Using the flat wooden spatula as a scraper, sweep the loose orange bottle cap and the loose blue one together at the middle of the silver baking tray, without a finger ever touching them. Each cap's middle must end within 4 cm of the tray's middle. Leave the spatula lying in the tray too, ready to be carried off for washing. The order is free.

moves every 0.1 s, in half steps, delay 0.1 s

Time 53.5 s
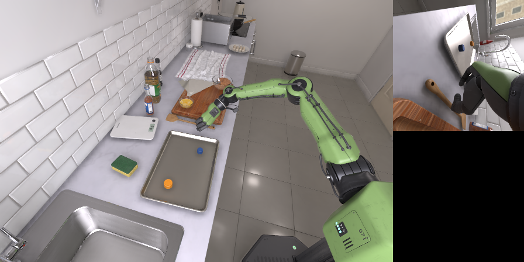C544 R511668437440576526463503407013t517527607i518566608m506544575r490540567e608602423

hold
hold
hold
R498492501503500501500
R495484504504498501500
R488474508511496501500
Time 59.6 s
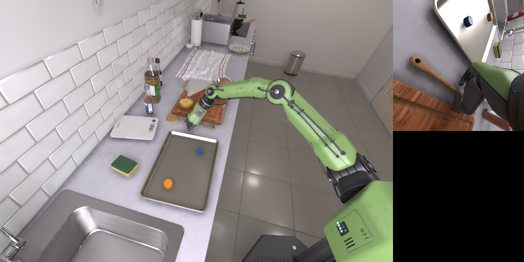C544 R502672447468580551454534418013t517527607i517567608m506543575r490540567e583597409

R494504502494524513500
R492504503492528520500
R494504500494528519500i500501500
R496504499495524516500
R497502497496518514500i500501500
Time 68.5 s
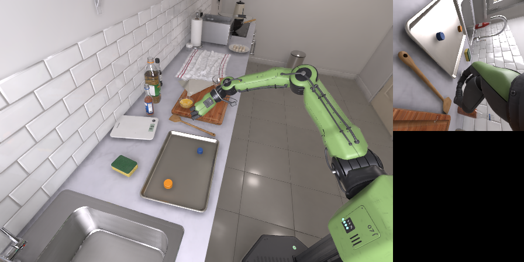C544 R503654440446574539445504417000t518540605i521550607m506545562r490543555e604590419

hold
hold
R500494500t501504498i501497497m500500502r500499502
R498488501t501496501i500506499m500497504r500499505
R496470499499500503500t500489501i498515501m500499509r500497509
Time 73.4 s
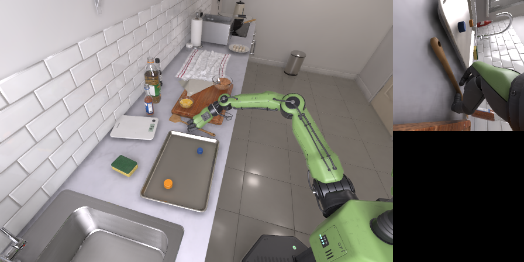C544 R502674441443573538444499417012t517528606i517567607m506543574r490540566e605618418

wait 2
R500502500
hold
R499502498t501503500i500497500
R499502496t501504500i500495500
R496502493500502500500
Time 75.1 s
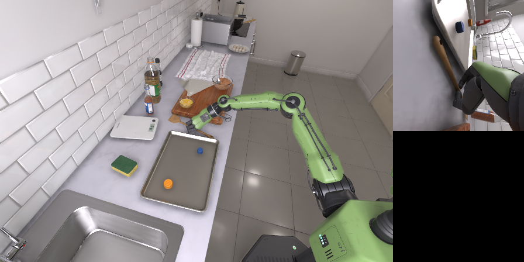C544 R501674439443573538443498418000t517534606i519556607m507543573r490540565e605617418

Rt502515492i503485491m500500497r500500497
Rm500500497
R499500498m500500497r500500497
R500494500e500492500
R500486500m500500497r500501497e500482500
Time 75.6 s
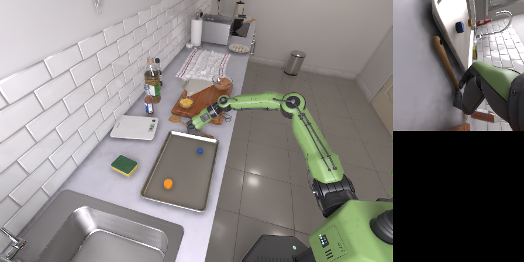C544 R501674438443573538443498418000t517535606i519555608m507543568r490540560e605617418

R500476500t501514492i503487491m500500497e500474500
R499468498t501510495i502491495m500500497r500501498e500468500
R499462498t500507496i501493496m500500497r500501498e500462500
R500456500i501493496m500501498e500456500
R500450500r500501499e500452500
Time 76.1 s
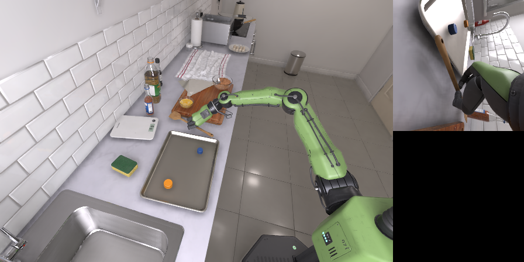C544 R501667438443573538443498418000t518535606i519555608m507543564r490542556e605611418

R500444500m500501499e499450498
R500444500e499450498
R500446500e499450498
R500452500e500452500
R499452498e500452500
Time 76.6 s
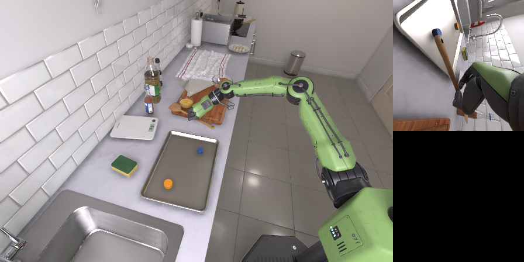C544 R501654439443573538443498418000t517534606i519555608m507545562r490543555e605598417

R501454497e500454500
R502450499e500452500
R502450499e500452500
R500450500e499452498
R499450498e499452498
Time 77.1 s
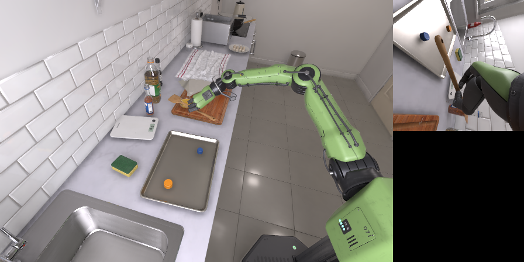C544 R501641439443573538443498418000t517534606i519555608m507545562r490543555e605586417

R500450500e499452498
R502454499e500454500
R502454499e500454500
R502452499e500452500
R500448500e499452498
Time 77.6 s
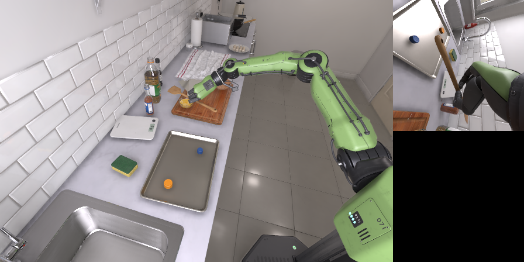C544 R501629438443573538443498418000t517534606i519555608m507545562r490543555e605573417

R499448498e499452498
R499452498e499454498
R502456499e500456500
R502456499e500456500
R502454499e500454500
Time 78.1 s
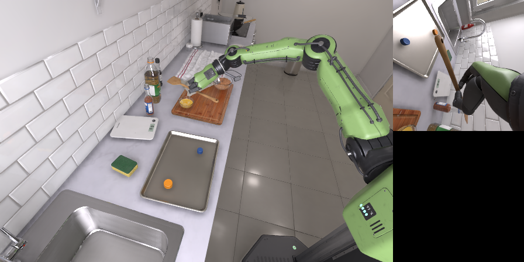C544 R500617438443573538443498418000t517534606i519555608m507545562r490543555e605561417

R499450498e499452498
R499450498e499452498
R500450500e499452498
R502450499e500452500
R502452499e500452500
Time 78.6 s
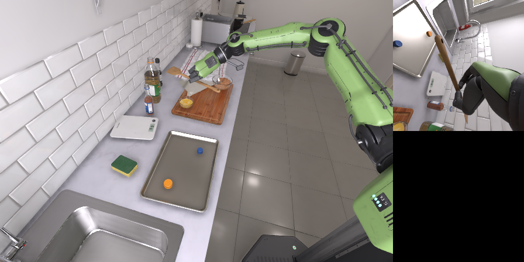C544 R500604438443573538443498418000t517534606i519555608m507545562r490543555e605549417

R502452499e500452500
R500454500e500454500
R499452498e499454498
R499454498t500506497i502492495e499454498
R501454497e500454500
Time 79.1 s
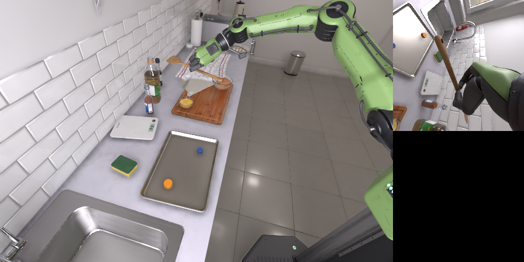C544 R501592439443573538443498418000t517534606i519555608m507545562r490543555e605537417

R502454499e500454500
R500456500e500454500
R500462500e500458500
R500470500e500466500
R500478500e500474500
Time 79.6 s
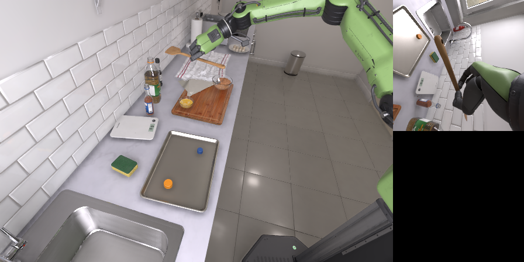C544 R501580439443573538443498418000t517534606i520555608m507545562r490543555e605523418

R500486500e500482500
R499492498
hold
hold
hold
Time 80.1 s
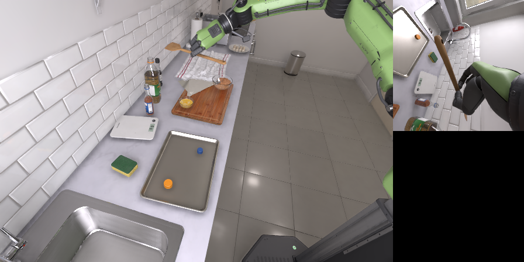C544 R501578438443573538443499418000t517534606i520555608m507545562r490543555e605521418

R501500497496502501500
R504506492492504503500
R506514485487508504500
R508518480481512506500
R510524473473516509500
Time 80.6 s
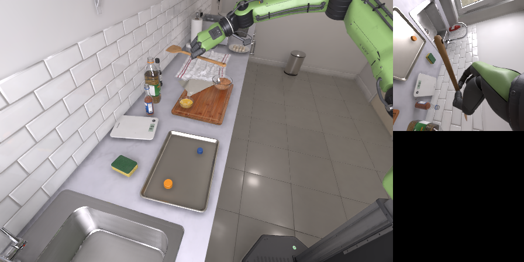C544 R501580436443574536440492421000t517534606i520555608m507545562r490543555e607523419

R511530471470518512500
R513530468468520513500
R511530469467520513500
R511530469467520513500
R509532470468520513500
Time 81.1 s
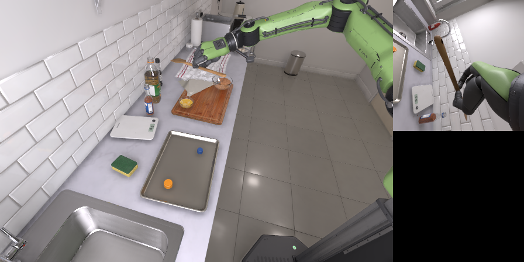C544 R504588429441576525430466438000t517534606i520555608m507545562r490543555e616533425

R507526470468520513500t501507497i501492494
R507530470468520511500t501506498
R505528471468520511500
R505528471468522511500
R505530471470522510500i500493495
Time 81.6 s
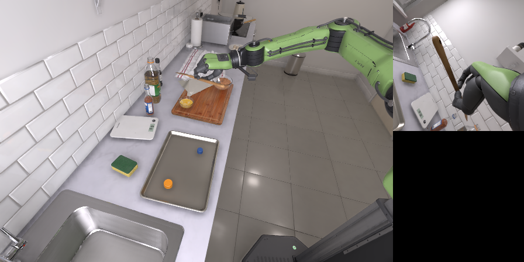C544 R506595421436576514425444464001t518534607i521554607m507545562r490543555e623551429

R507528470470522510500
R507530470470524510500
R505528471469526508500
R506532473470526506500
R506530473470526506500
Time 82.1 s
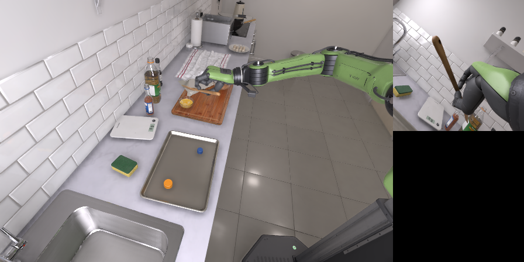C544 R507604413433573507426432501001t518534607i520554607m507545562r490543555e629578427

R505532471470526504500
R507532470471526501500
R507532470470526499500
R505532471472526499500
R505536471472526497500
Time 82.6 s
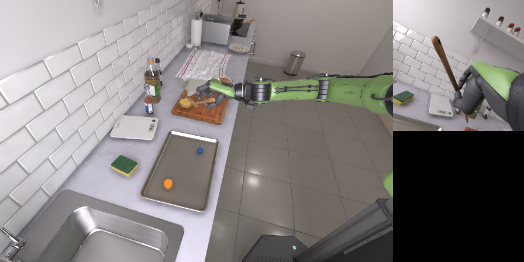C544 R509611406433574504431436533001t518534607i520554607m507545562r490543555e629596419

R505538471472528492500
R505542471473528490500
R505544471473526488500
R506548473473524484500
R504550473475522483500
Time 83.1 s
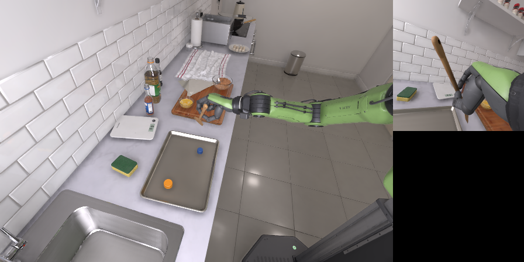C544 R510622399440580500437453562001t518534607i520554607m507545562r490543555e624616404

R501550478477520482500
R501544483482516485500
R500532487488510489500
R501520491493506492500
R501510496
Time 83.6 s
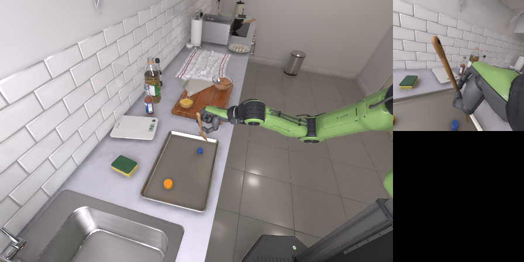C544 R511633394450587493442473577001t518534607i520554607m507545562r490543555e618626391

hold
hold
hold
R499506498497500499500t501507496i501494496
R499516496497502497500
R498530494494502496500
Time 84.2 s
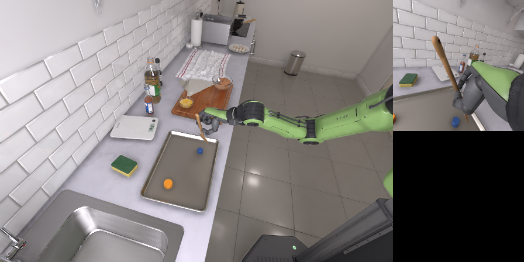C544 R511635393452587492442475578001t518534607i520555607m507545562r490543555e617627390

R496540493492502494500
R489538487492502494500
R480526479492500494500
R471512470492498494500
R463502466492498496500
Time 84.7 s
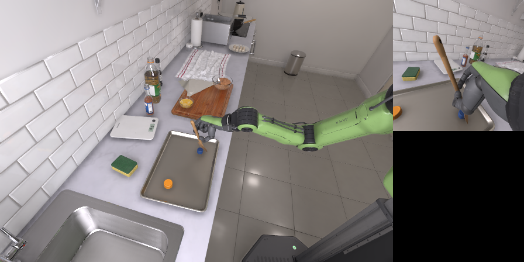C544 R508643390456589487442483580001t518534607i520555607m507545562r490543555e615629384

R461498465492496496500
R463498464493496498500
R465498465493496498500
R468496467492496501500
R471496472492498503500
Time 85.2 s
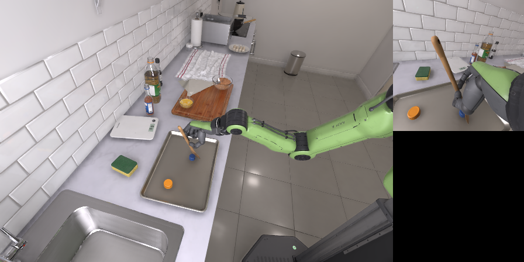C544 R499642381459589480439490579001t518534607i520555607m507545562r490543555e604631374

R477498476492498503500
R484498484
R490498491497500503500
R496498495499500503500
hold
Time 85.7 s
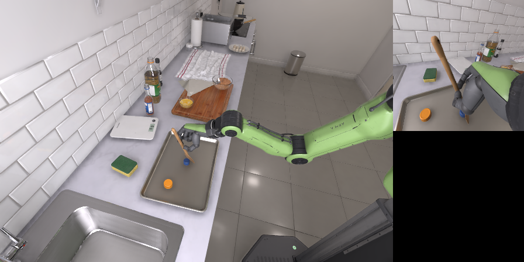C544 R494642376457587475438492578001t518534607i520555607m507545562r490543555e599631370

hold
R500500500
hold
R503496501
R503490501
R499476498502498499500
R494462489503496501500
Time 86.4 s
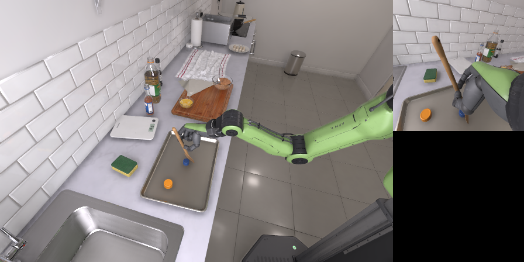C544 R495641376457587475438492578001t518534607i520555607m507545562r490543555e599631370

R482446470501492502500
R468438449499488503500
R454444431496486506500
R448462420491486510500
R444488415487486511500
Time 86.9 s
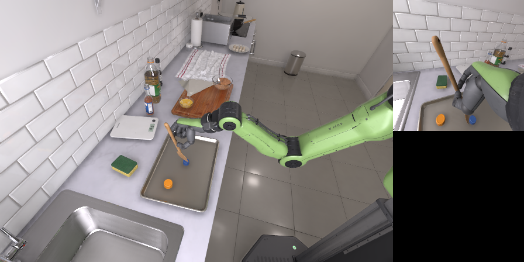C544 R487628365457585471432491573001t518534607i520555607m507545562r490543555e590628364

R446508415484488510500
R453536423485490507500t501508496i500493496
R462558437487492506500t501510495i501492495
R475564458491496503500t501511494i501490494
R489554479t501513493i502489493
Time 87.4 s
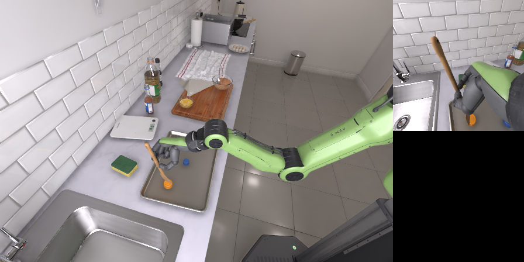C544 R475636345455578456426495567000t518535606i522554608m507545562r490543555e585628348

R505532503500500500500t502514492i500487491
R515516520505500496500t502510495i496491494r500501500
R521504531509500495500t502507496i499494496
R522502535511500494500i501495497
R523502537511500494500
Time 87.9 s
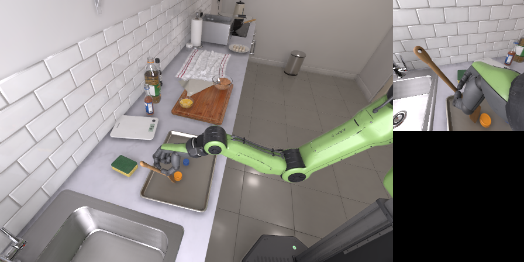C544 R478641349457581460426494567000t519538605i520551605m507545562r490543555e587629351

R522502535511500494500t500506497i501495498
R522502535511500494500t500506498i501494498
R518504528509500495500t499502502i499500502m499499512r500497511
R511502515t499503502i499501502
Rt499504501
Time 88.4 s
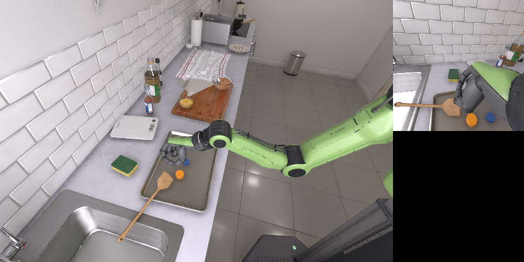C544 R483642357460586467426492566000t518539607i520551608m506543571r490540564e590630356

Rt500503498i500496498r500500502
Rm500500497r500500497
Ri501496498
Rt500502499m500500497r500500497
Rm500500497r500500497
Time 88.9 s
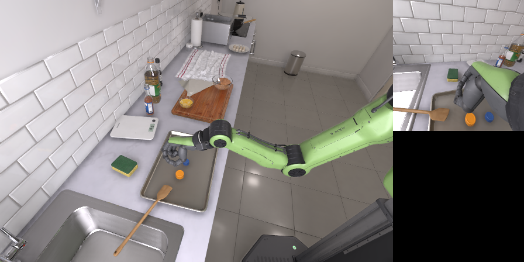C544 R483642357461586467426492566000t517540606i520551607m506543571r490540563e590630356

Ri500498499r500501498
Rt501502499
hold
Rt500502499
Ri500499499
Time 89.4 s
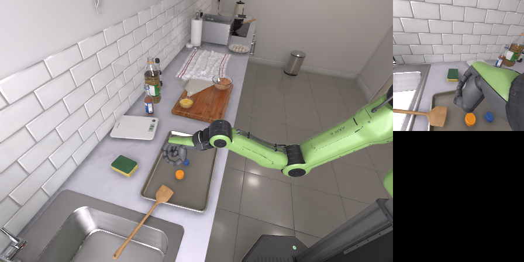C544 R483642357460586467426492566000t518539606i519551608m506543568r490541561e590630356

hold
hold
Rt500501499
hold
R498504494501498497500t500499499i500502500m500500501
R494508489503496497500t500494500i499509500m500500502r500499503
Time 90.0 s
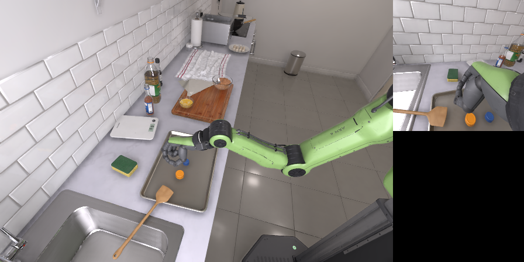C544 R483642357460586467426492566000t517539606i519551607m506543568r490541561e590630356

R484516478504490492500t500489502i498515501m500501504r500499505
R476524466506486487500t500489501i498513501
R470530455508480485500i499508500m500500502
R468538448509476482500m500500502
R466540444510472480500
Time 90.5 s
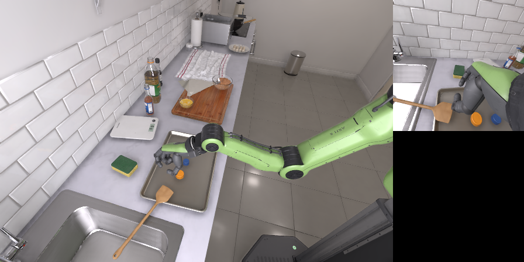C544 R479647350471590467419496558013t517528607i517567608m506544572r490540566e584627351

R466540444510472480500
R469540445509472482500i500499500m500500501
R475540449509474482500t500501500
R478540455507478483500
R484540459505482484500
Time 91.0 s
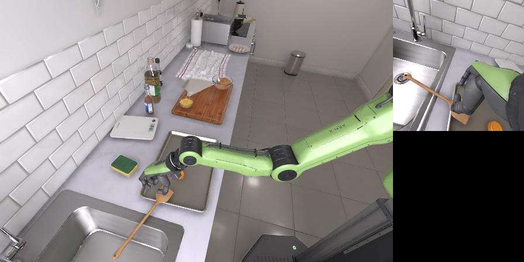C544 R472659335497596471407508535013t517527607i517567608m506544574r490540566e569615342

R490540463504486486500
R494540468502488489500
R496534474501492491500
R499528479499494492500
R500518487
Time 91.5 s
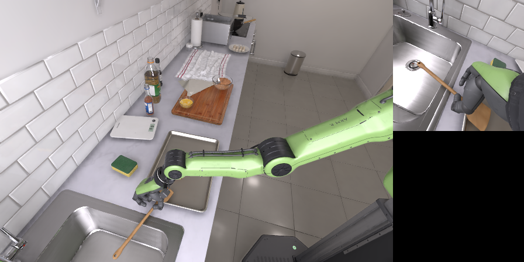C544 R470668327511596474405517525013t517528607i517567608m506544574r490540566e560604339

R502512493499498498500
hold
R500500500500500500500
hold
R500500500
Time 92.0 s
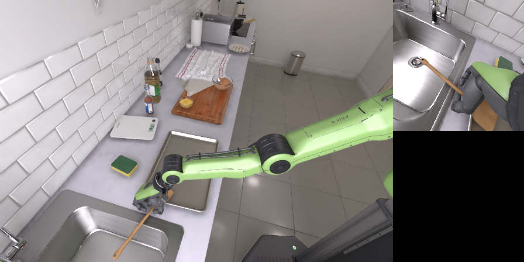C544 R470670326512596474405519524013t517528607i517567608m506544574r490540566e559603339

hold
R500504500
R500506500
R500508500
R499508503t500502500i500497500
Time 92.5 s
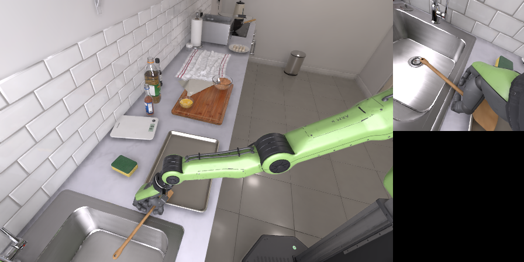C544 R470672326513596474405519524013t517528607i517567608m506544574r490540566e559602339

R499508503t500504500i500495500
R500506500
R500504500t500503500i501495500
Ri501495500
Rt500502500i501495500
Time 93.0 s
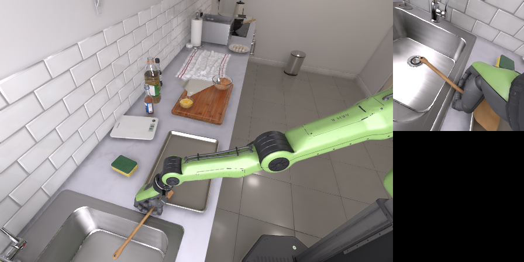C544 R470673326512596474405519524006t517532607i518561608m506544574r490540566e558601339

Rt500502500i500495500
Rt500503500i500495500
Rt500500499i500498499
Rt501506496i501494496m500500498r500500498
R500498500t502512493i503489492m500500497r500500497
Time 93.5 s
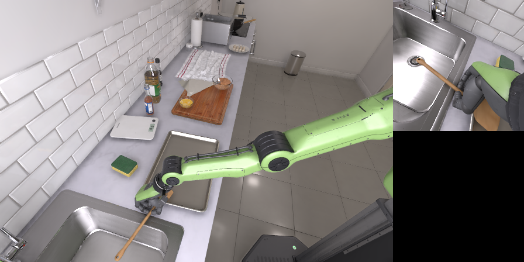C544 R470673326512596474405519524000t517534606i519556608m506544574r490540565e558600339

R500496500t502514492i503487491m500500497
R500490500t501512493m500500497r500500497
R499486503499502503500t502514492i500485491m500500497r500500497
R497482505497508503500m500500497
R501482510495512504500m500500497r500500497
